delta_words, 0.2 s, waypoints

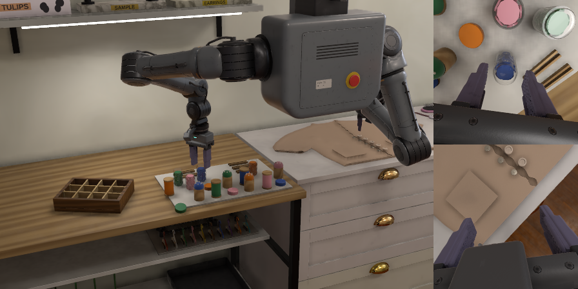R 604 663 1952, 15 88 45, 95 0 -30, 94. L -76 729 1785, 0 100 0, -80 0 60, 50. Camera 812, -1 35 94, 100 2 0

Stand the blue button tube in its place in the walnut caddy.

R right 0 cw 1 L down 16 ccw 1
